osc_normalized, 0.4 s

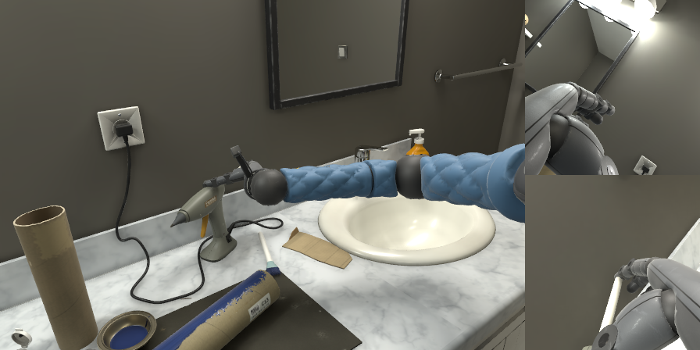R 599 -595 166, 85 -32 -42, -34 -94 3, 96, tips 40 -23 116, 30 117 116, 6 116 117, -19 116 116. L 488 105 402, 8 -100 -3, -90 -6 -43, 96, tips 17 13 122, 29 -106 124, 6 -107 125, -18 -107 121. Camera 325 196 515, 21 -90 -37, -98 -21 -5

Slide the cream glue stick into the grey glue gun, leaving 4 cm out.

[-0.004, 0.033, 0.007, 0.006, 0.008, 0.008, -1.00, 0.003, 0.007, 0.002, 0.000, 0.000, 0.000, 0.000, 0.000, 0.000, 0.000, 0.000, 0.000, 0.000, -0.001, 0.000, 0.000, 0.000, 0.000, -1.00, 0.000, 0.000, 0.000, 0.000, 0.000, 0.000, 0.000, 0.000, 0.000, 0.000, 0.000, 0.000]
